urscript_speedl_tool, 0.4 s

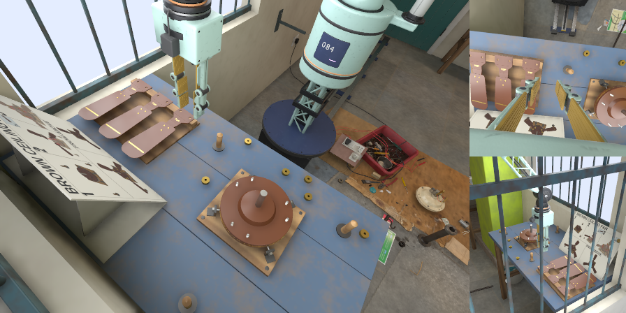R -64 459 497, 0 100 0, 79 0 -62, 47. Camera 610, 10 81 58, 99 -12 0

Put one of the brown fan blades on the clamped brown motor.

speedl(in_tool([-0.013, -0.134, 0.111, 0.00, 0.01, 0.07]), a=5)
rq_move(180)
